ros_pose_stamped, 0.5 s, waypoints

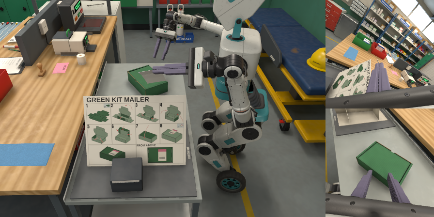R 498 29 953, 16 65 -75, 97 -24 0, 47. L 347 638 1231, 98 -2 -20, 13 -70 70, 0. Base. Camera 142 1388 1691, 18 -75 -63, -97 -24 0
right_pose: {position: {x: 0.4984, y: 0.0288, z: 0.9527}, orientation: {x: -0.736, y: -0.575, z: -0.281, w: 0.220}}
right_gripper: {position: 0.0472}
left_pose: {position: {x: 0.3469, y: 0.6383, z: 1.2309}, orientation: {x: 0.716, y: 0.293, z: 0.582, w: 0.250}}
left_gripper: {position: 0.0000}
base: {forward: 0.0000, left: 0.0000, turn_left: 0.000}

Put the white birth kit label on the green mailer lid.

left_pose: {position: {x: 0.3672, y: 0.5052, z: 1.2425}, orientation: {x: 0.772, y: 0.193, z: 0.529, w: 0.294}}
left_gripper: {position: 0.0003}
base: {forward: -0.0001, left: 0.0000, turn_left: 0.000}
